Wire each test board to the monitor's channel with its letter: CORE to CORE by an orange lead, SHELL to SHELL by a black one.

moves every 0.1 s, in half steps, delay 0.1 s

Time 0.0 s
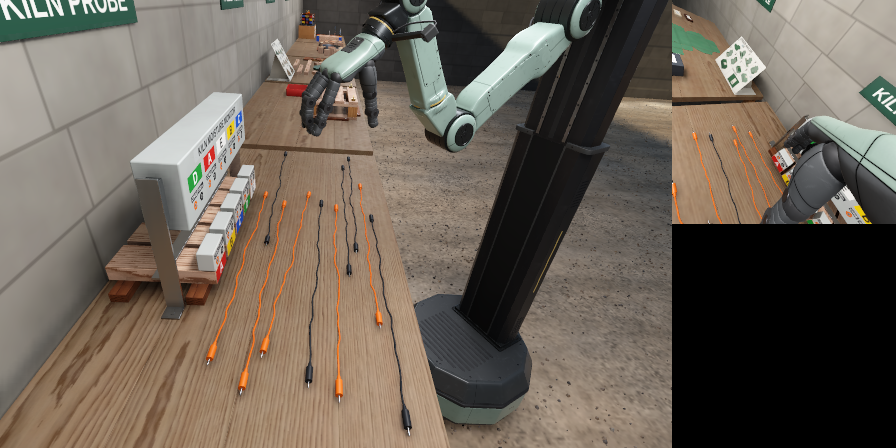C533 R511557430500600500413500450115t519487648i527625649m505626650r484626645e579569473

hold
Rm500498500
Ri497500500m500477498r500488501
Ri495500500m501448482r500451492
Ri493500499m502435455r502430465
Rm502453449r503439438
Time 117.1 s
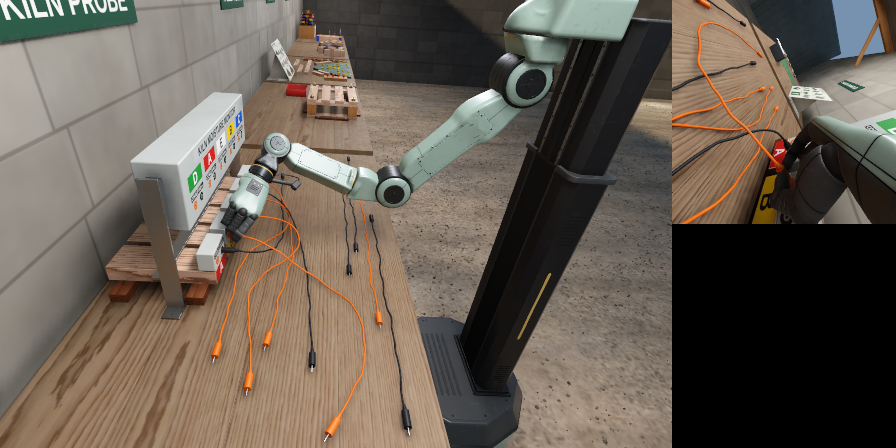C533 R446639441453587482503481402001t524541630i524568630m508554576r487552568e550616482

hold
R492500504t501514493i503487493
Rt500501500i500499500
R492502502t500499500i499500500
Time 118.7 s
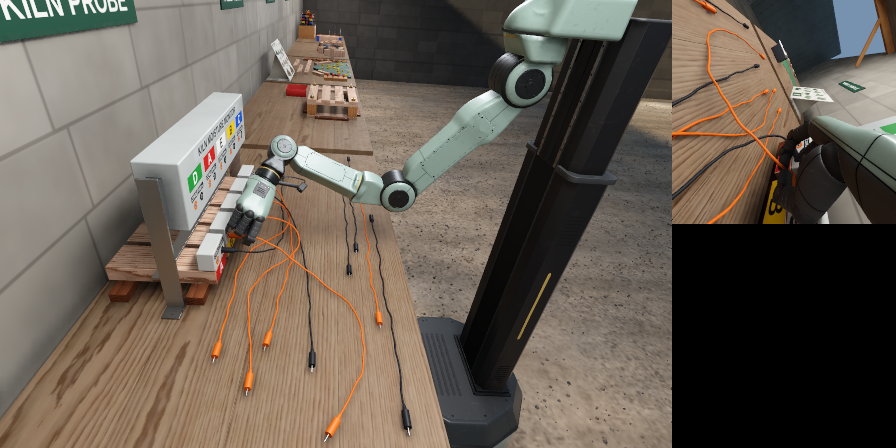C533 R450641442453587482503482402000t522547627i528564629m508553578r487551570e554619482

R482498500m500501498
R478498501
R474498501
R472498503
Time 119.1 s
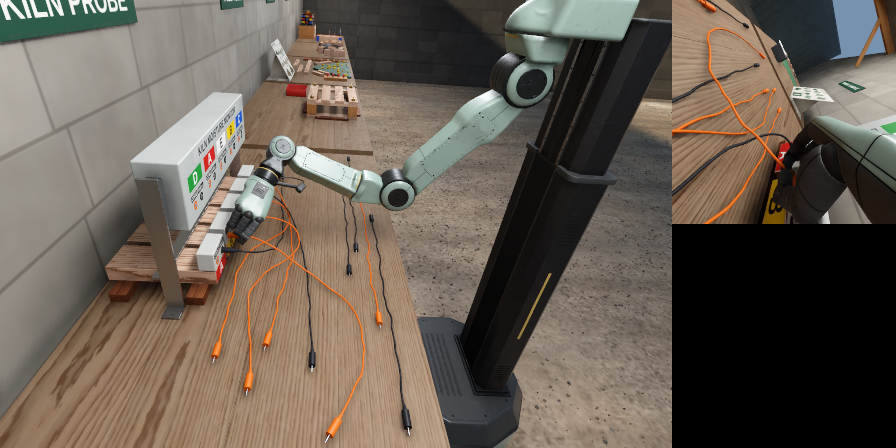C533 R449641442453587482503482402000t523547626i526564629m508554576r487552567e553618482

R472494503
R472494503
hold
hold
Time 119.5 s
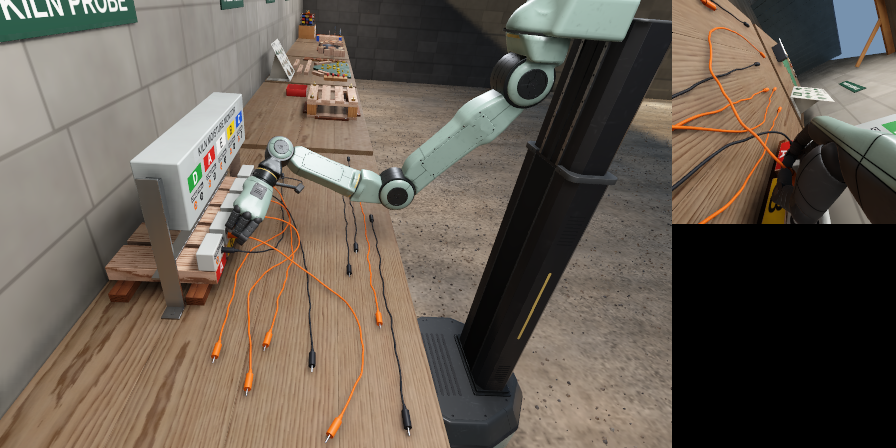C533 R449642442453586482503482402000t524547626i526563628m508554576r487552567e552618482

hold
hold
hold
R482492506t500516492i502487494m500500501r500500501
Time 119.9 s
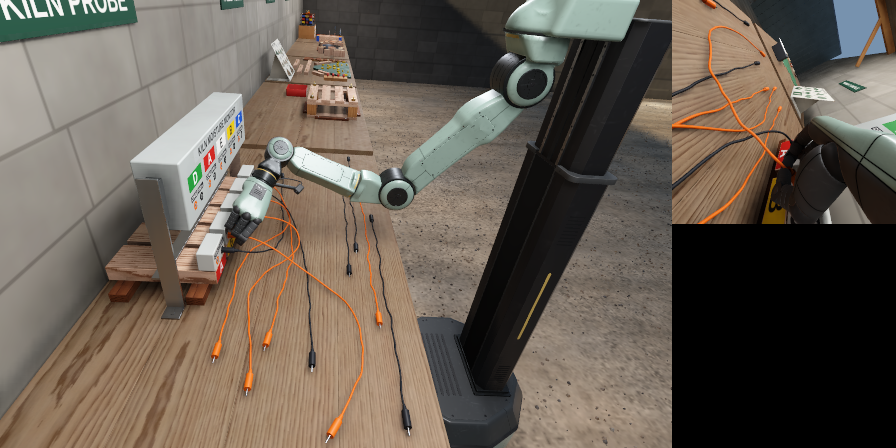C533 R448642442453586482503482402000t525547626i526562627m508554576r487552567e552618482

R488494504t499506497i500498499m500499506r500498505
R494496504t498493501i498510503m500499510r500497509
R500498502t497489503i497514504m499501509r500499508
R502496500t498487503i498514503m500500503r500499507
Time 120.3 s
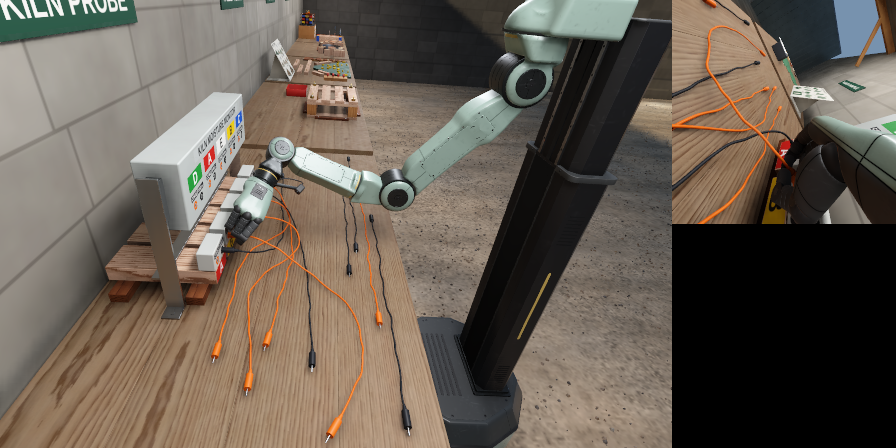C533 R448642442452586483503482402000t524545627i525568628m508553583r487549574e553618482

R506492498m500500503r500499504
R506490498t500498500i500502500m500500502r500499503
R506488500i500499500m500499504
R508484500500502498500i500498500
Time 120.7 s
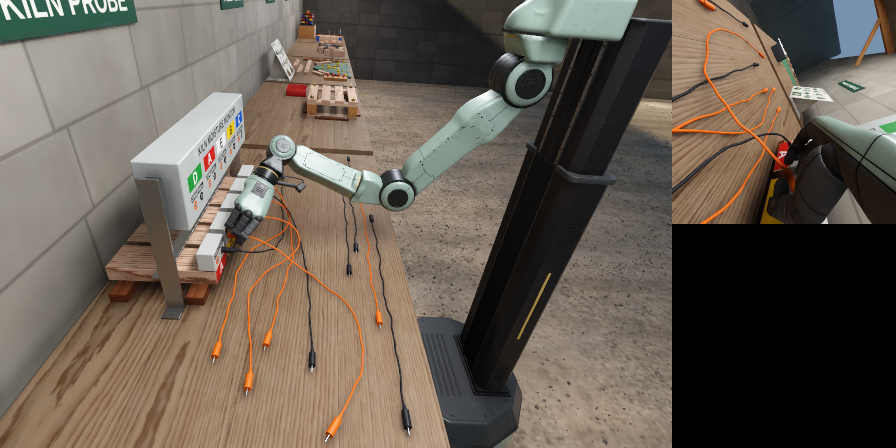C533 R450640442453586483503482402012t522535629i523578631m508553587r487548580e553619482

R514480500498504498500
R520476501496508494500
R526474503494514490500
R532478503490520486500
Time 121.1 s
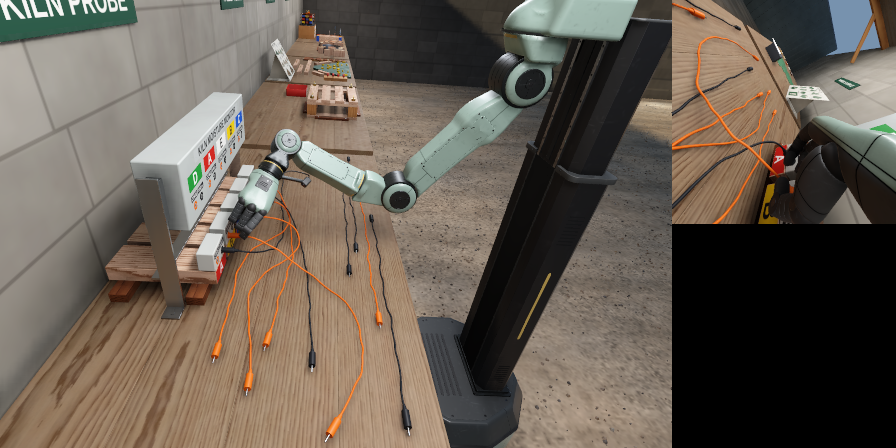C533 R453635442455588483497480402009t522536629i523577631m508552589r487548580e555620482

R536484503488524484500
R542490503488526482500
R548492501486526482500
R554496501486526482500
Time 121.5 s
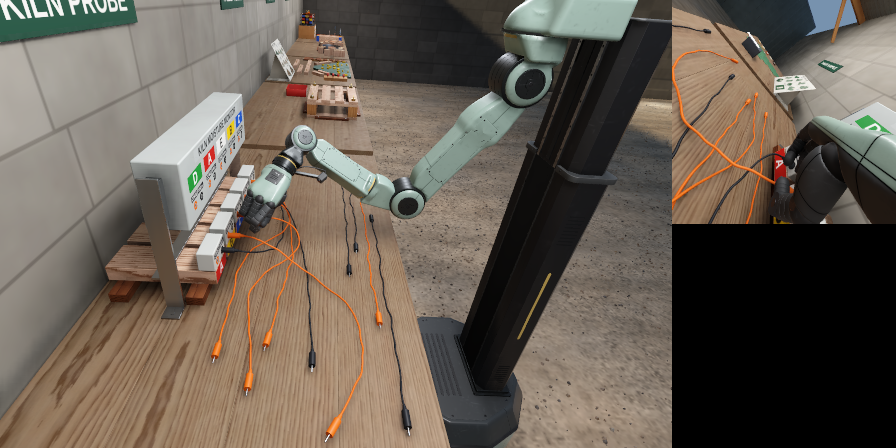C533 R462632443463591483476473407009t522536629i523577631m508552589r487548580e562625482

R558500504487528480500
R564504504487528480500
R566506504488526482500
R568508504488526482500
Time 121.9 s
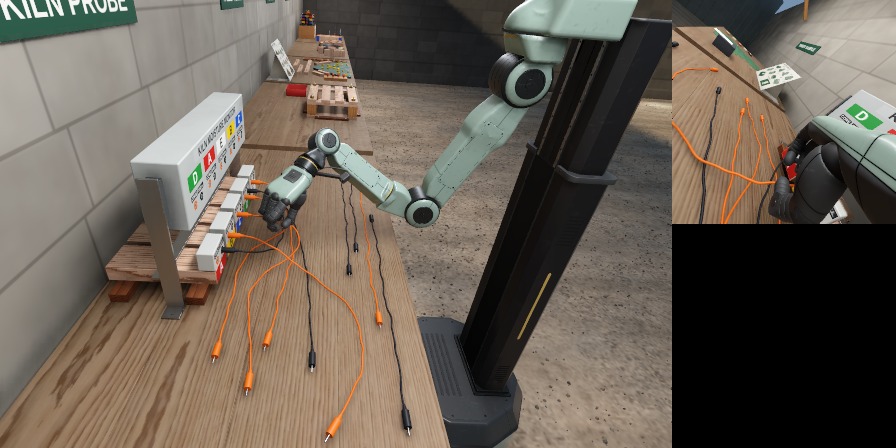C533 R476633443473594480453469418009t522536629i523577631m508552589r487548580e574631482

R570510504489528480500
R570514504487528480500
R570516506486526482500
R568516506488526482500
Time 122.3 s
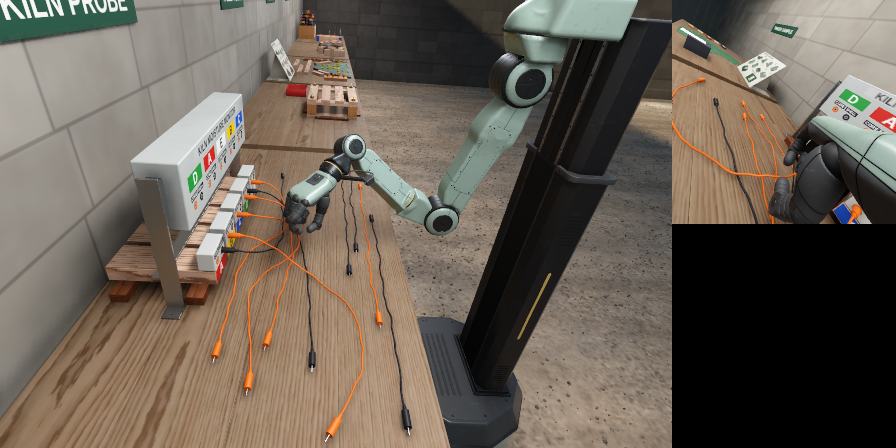C533 R492635444482595476432470433009t522536629i523577631m508552589r487548580e589637482

R566516504489526480500
R562518504487526480500
R558518506486526482500
R554518505488528482500
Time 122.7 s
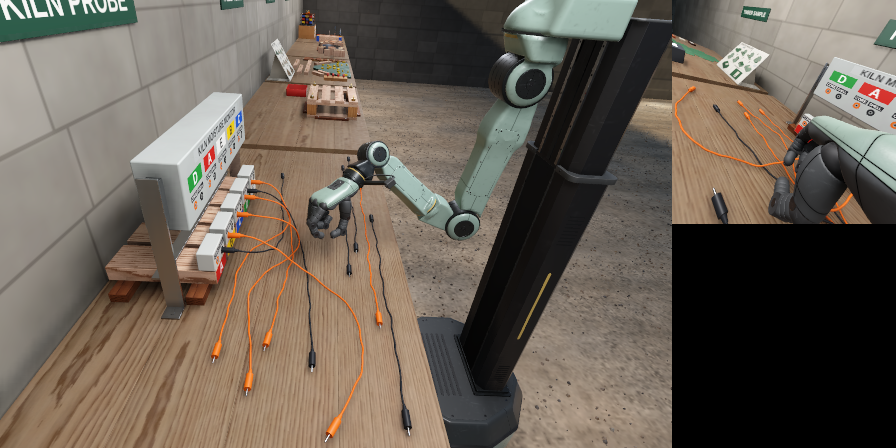C533 R507639445490595469416475452009t522536629i523577631m508552589r487548580e605640482

R550518503489528480500
R542518505489526480500
R536518505488526482500
R526516505486526482500
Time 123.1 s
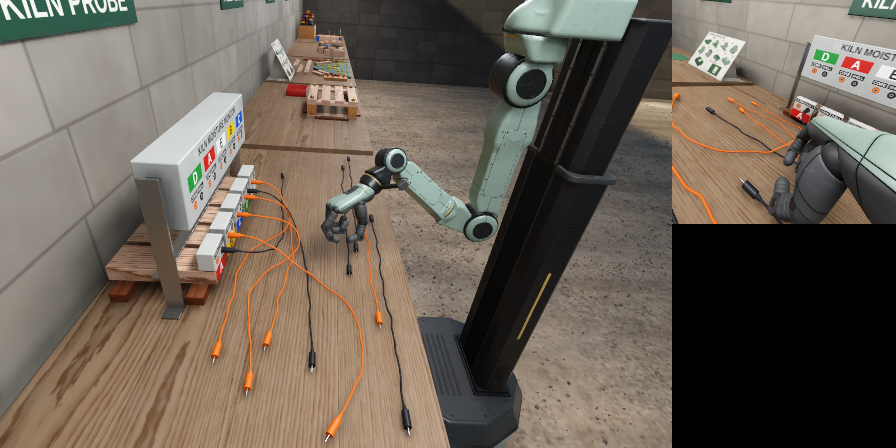C533 R517643446496592462405485473009t522536629i523577631m508552589r487548580e619641482

R518514504486526482500
R512514504490524482500
R506510502492520486500
R500506502494514490500
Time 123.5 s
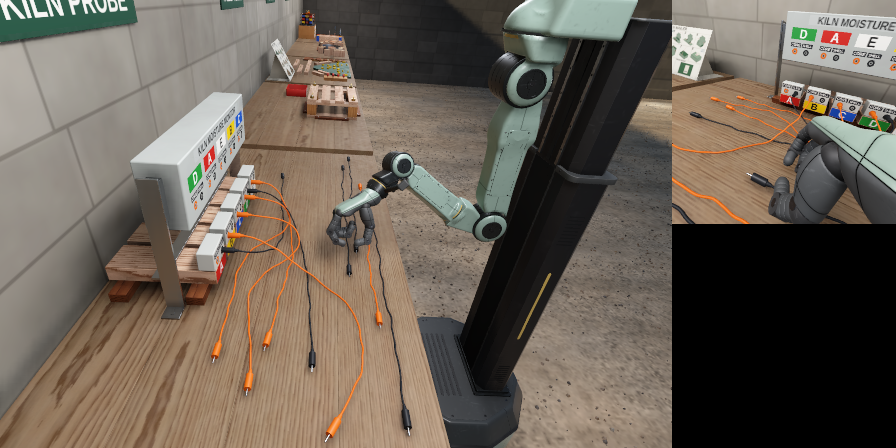C533 R522646446500589454400496493009t522536629i523577631m508552589r487548580e626641482

R500504502496510494500
hold
hold
hold
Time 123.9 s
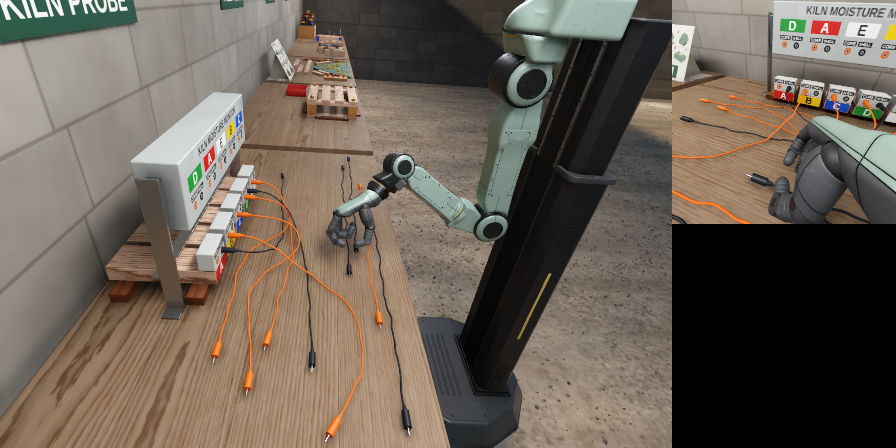C533 R522646446500587452400500499009t522536629i523577631m508552589r487548580e626641482

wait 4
R500510490500494498500t500499500i500501500
R499520478500490498500
R499532464498484500500
R499540458498480502500
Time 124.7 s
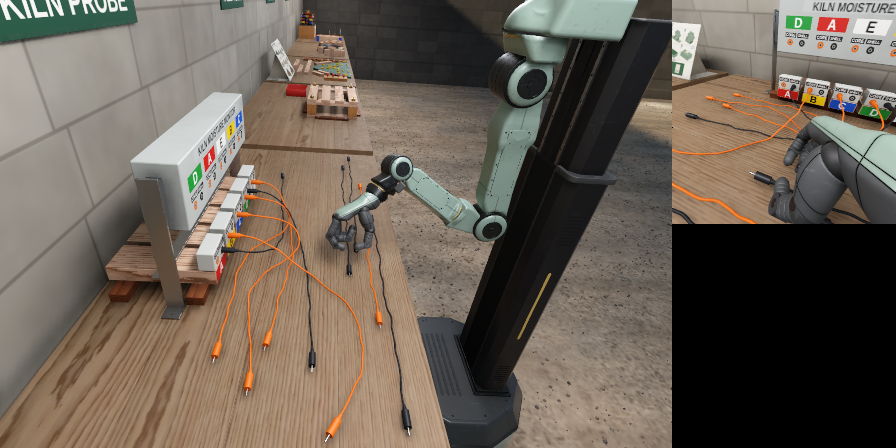C533 R522648444503588452400501495010t522535629i523577631m508552589r487548580e625641482

R501540466500484500500
R501534480500492500500t500502500i500498500
R500524492t500505500i501495500
R500516498500498500500
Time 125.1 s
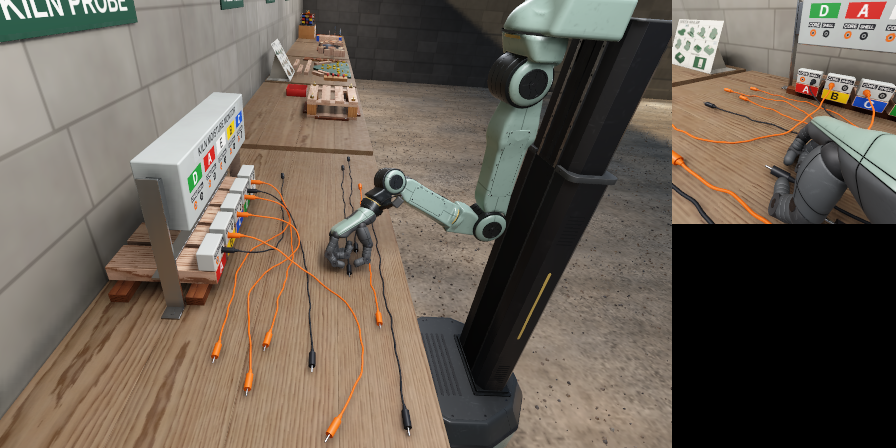C533 R522657437508587452401500484010t522535629i523577631m508552590r487548580e625641483

R500508500i501495500
R500504500i500495500
Ri500495500
Rt499502500i500498500
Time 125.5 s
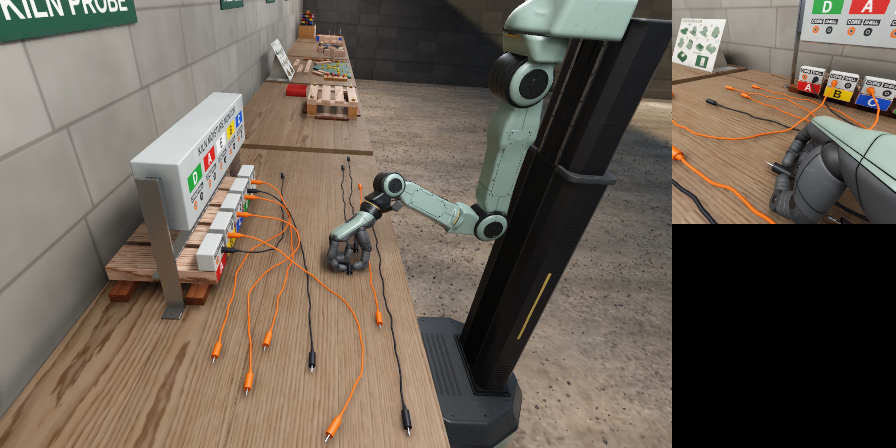C533 R522658436509587452402500483003t523539629i524571631m508552590r487548580e626641483

Rt500500499i501498499r500500499
Rt500506497i501493496m500500497r500500497
Rt501511494i502489493m500499496r500500496
Ri502489493
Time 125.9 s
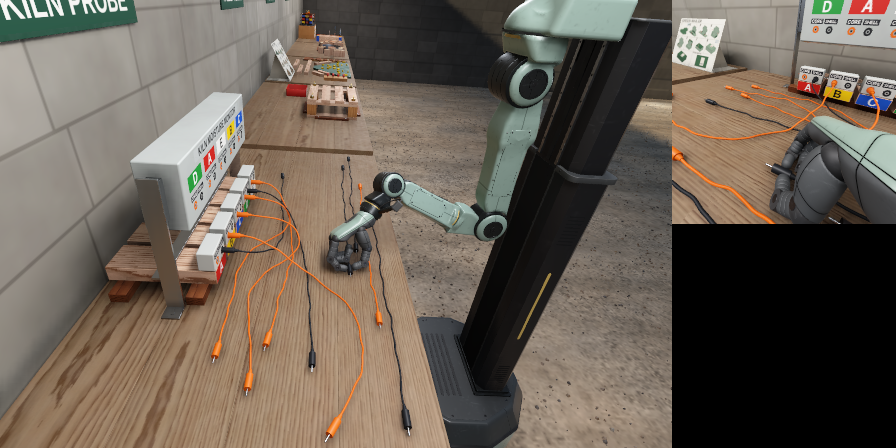C533 R522659436509587452402500483002t523540628i525569630m508552589r487548579e626641483

R500502500t501513495i502488494m500500496r500500497
Rt501508498i502492497m500500496r500500497
R500500500t501504500i501495499m500500496r500500497
R500498500t501505499i501494498m500500496r500501497
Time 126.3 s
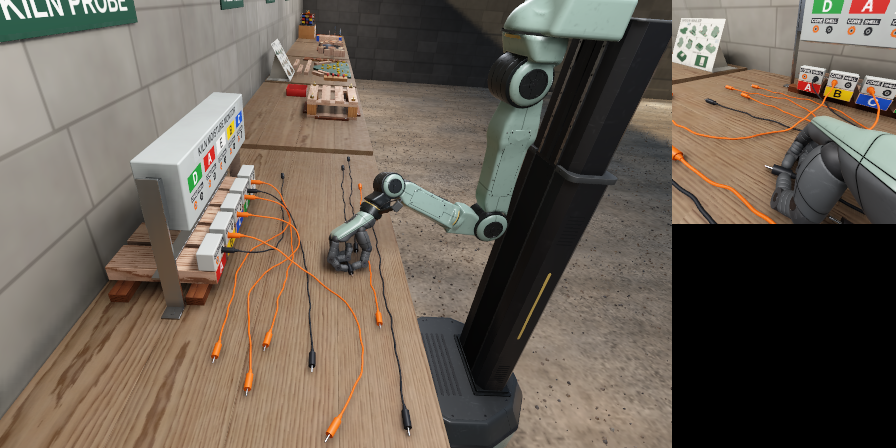C533 R522659436509587452401500483000t523541627i525567630m508552584r487548574e626641483

R500490500t501507498i501493497m500500496r500501497
R500476500500502500500t501506498i501494497m500500496r500501497
R500464504498506500500t501504498i501496498m500501497r500501497
R502456512498512498500i500496498r500501497
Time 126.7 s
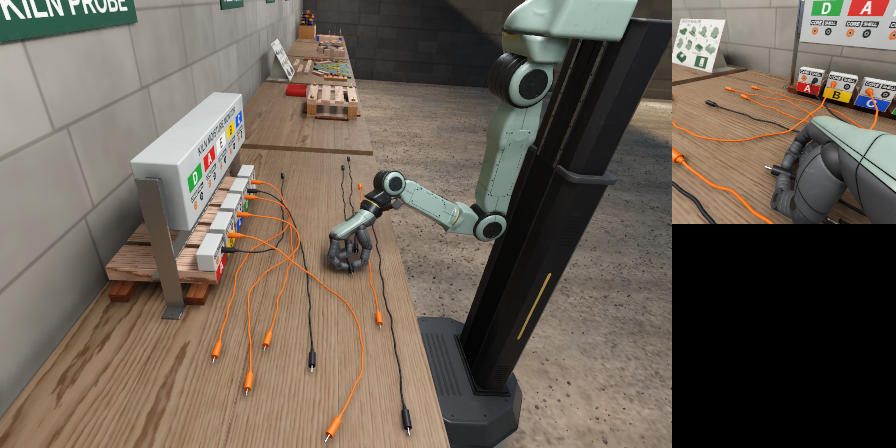C533 R522656437508587452401500483000t522541628i525567631m508552579r487550571e625641483

R502456518498520498500m500502499r500501498
R499460524498526496500m500502499r500502498
R495466528498532496500t501506498i501495497
R487470530498534496500t501507497i501494496
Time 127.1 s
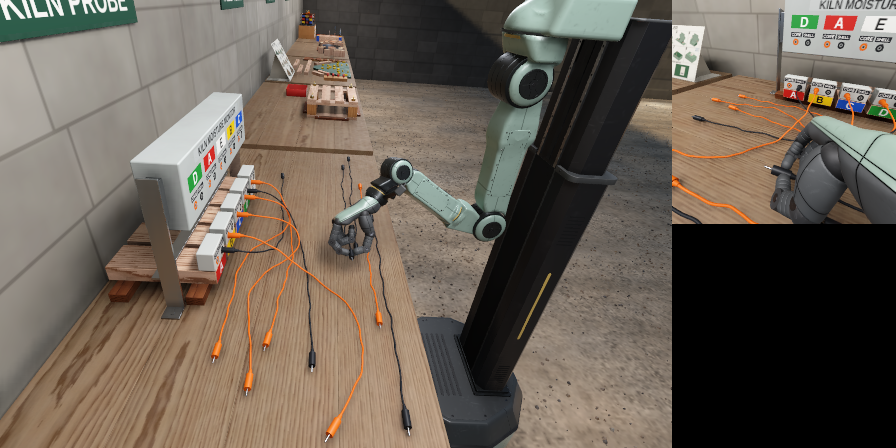C533 R522647440503586450400502498001t522540628i525567631m508554576r487551568e625641483

R479476527498534496500t501508497i501493496
R471478527498534496500i501492496
R465480527498534494500t502509496
R461482529498534494500i502491495
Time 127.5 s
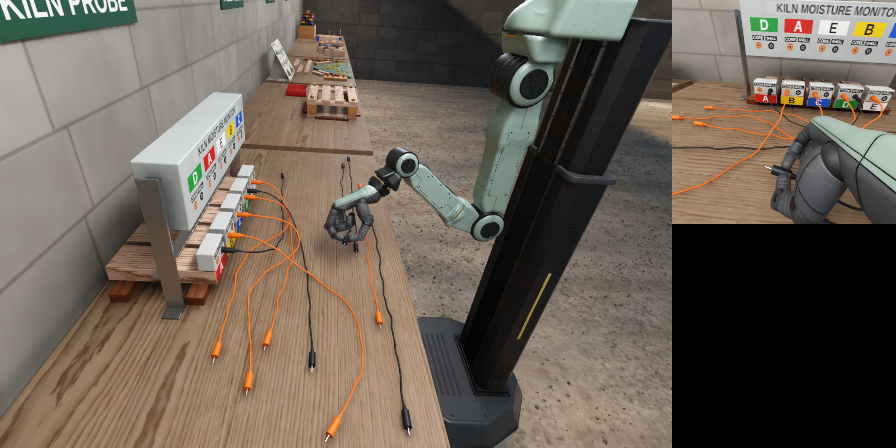C533 R517641447492585449403505524001t522541628i525567630m508554576r487552567e622641482

R455486529498534496500t502511496i502490495
R449488527498532496500
R445488527500534496500
R443490528500534496500t502509496i502491495
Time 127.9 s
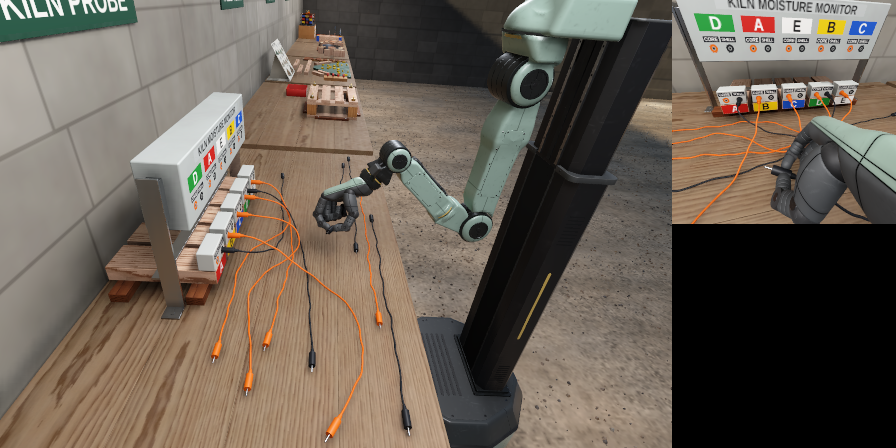C533 R507637453482585450413510548000t522541628i525567631m508554576r487552567e612641481

R441494526498534496500t502510496i502490495
R439494526498534496500
R439496526498534496500
R437498526500534496500
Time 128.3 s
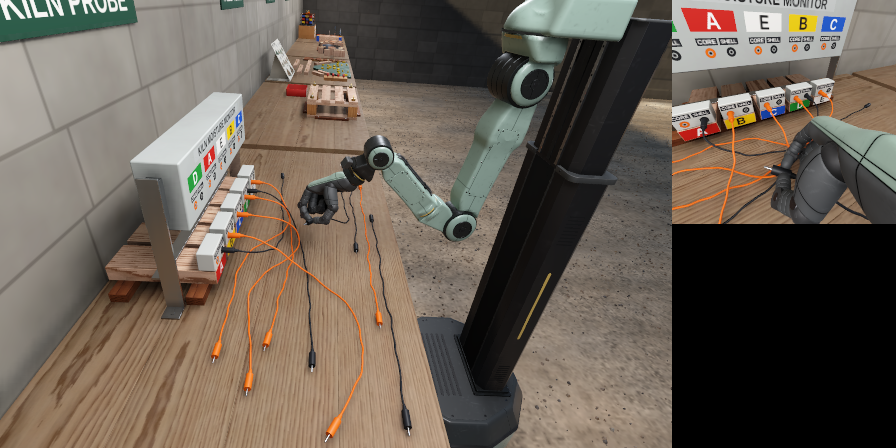C533 R493636459473585455429514569000t522541628i525567631m508554576r487552567e599639479

R439498526500534496500
R441498526498534496500
R441500526498536496500
R443502526498536496500
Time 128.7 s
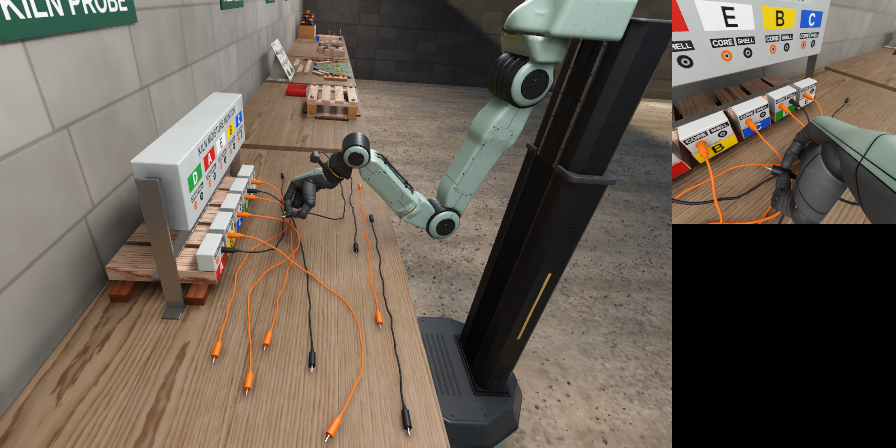C533 R479636466465585461449518584000t522541628i525567631m508554576r487552567e585636476

R447502525498534496500
R453502527500534496500
R457502527500534496500
R463504525498534496500
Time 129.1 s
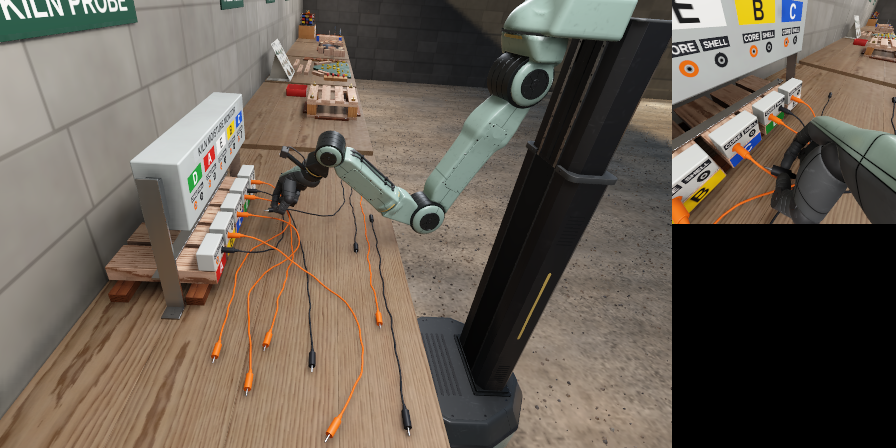C533 R467636472459586470474520594000t522541628i525567631m508554576r487552567e573631473

R465506523498532496500
R467508521498528498500
R470510517500522498500t502509496i501491495
R470514511500514498500t502508496
